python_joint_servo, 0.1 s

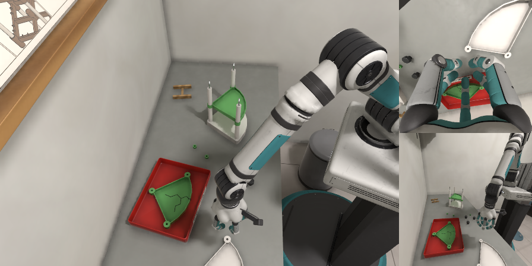R joints -51 39 105 -1 36 22, 388 405 163, 0 -1 -100, 87 49 0, 33, tips 0 -25 146, 23 -8 146, 15 20 147, -14 19 146, -23 -8 146. Torso joints 706. Base. Camera 233 787 1110, 34 -54 -77, -88 -48 -5
arm.servo_j([-0.893, 0.685, 1.835, -0.012, 0.627, 0.388])
arm.gripper.move(0.033)
arm.move_thumb(0.000, -0.025, 0.146)
arm.move_index(0.023, -0.008, 0.146)
arm.move_middle(0.015, 0.020, 0.147)
arm.move_ring(-0.014, 0.019, 0.146)
arm.move_little(-0.023, -0.008, 0.146)
torso.move(0.706)
base.move(0.000, 0.000, 0.000)

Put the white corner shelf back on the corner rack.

arm.servo_j([-0.980, 0.792, 1.709, -0.002, 0.639, 0.465])
arm.move_thumb(0.000, -0.024, 0.146)
arm.move_ring(-0.015, 0.020, 0.146)
